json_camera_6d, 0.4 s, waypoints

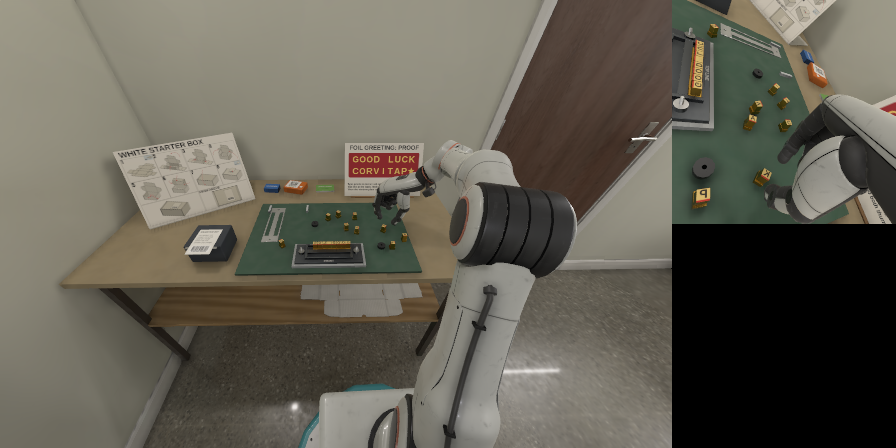R 189 -24 827, -3 76 65, -83 -38 40, 18, tips 21 39 177, 23 95 178, 9 62 106, -14 57 93, -31 55 85. Base. Head -3 40. Camera 590, 0 -77 -64
{"arm": {"position": [0.189, -0.024, 0.827], "rotation": [-0.557, 0.530, -0.639, -0.830, -0.384, 0.405], "gripper": 0.018, "thumb": [0.021, 0.039, 0.177], "index": [0.023, 0.095, 0.178], "middle": [0.009, 0.062, 0.106], "ring": [-0.014, 0.057, 0.093], "little": [-0.031, 0.055, 0.085]}, "base": [0.000, 0.000, 0.000], "head": [-0.044, 0.697]}

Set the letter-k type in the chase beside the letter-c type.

{"arm": {"position": [0.190, -0.022, 0.828], "rotation": [-0.554, 0.535, -0.638, -0.832, -0.377, 0.406], "gripper": 0.018, "thumb": [0.022, 0.039, 0.177], "index": [0.021, 0.094, 0.178], "middle": [0.008, 0.062, 0.105], "ring": [-0.014, 0.057, 0.093], "little": [-0.030, 0.055, 0.085]}, "base": [0.000, 0.000, 0.000], "head": [-0.044, 0.697]}
